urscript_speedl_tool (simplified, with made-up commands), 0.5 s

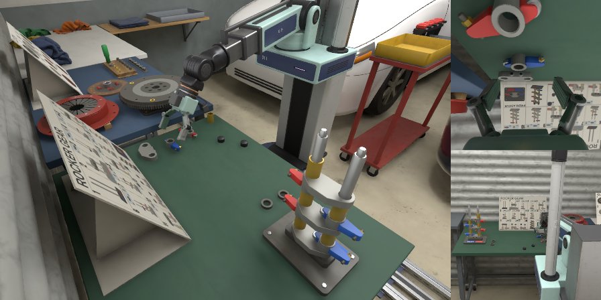R -186 449 690, -42 80 -42, 70 -1 -71, 92. Camera 1264, -1 60 80, 100 2 0

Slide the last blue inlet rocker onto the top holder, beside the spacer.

speedl(in_tool([0.009, -0.001, 0.012, 0.01, 0.01, -0.01]), a=5)
rq_move(11)
